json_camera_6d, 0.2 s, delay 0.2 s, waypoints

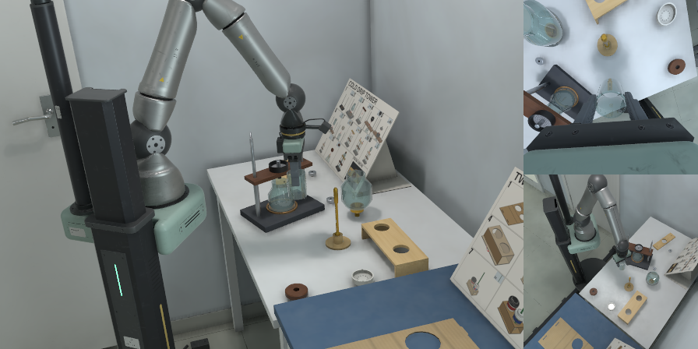R 95 7 1759, 9 91 41, -14 42 -90, 51. Base. Camera 954, -9 -91 -41
{"arm": {"position": [0.095, 0.007, 1.759], "rotation": [0.987, -0.025, -0.161, -0.136, 0.421, -0.897], "gripper": 0.051}, "base": [0.000, 0.000, 0.000]}

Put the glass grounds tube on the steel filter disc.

{"arm": {"position": [0.051, -0.062, 1.816], "rotation": [0.987, -0.021, -0.159, -0.135, 0.420, -0.897], "gripper": 0.038}, "base": [0.000, 0.000, 0.000]}
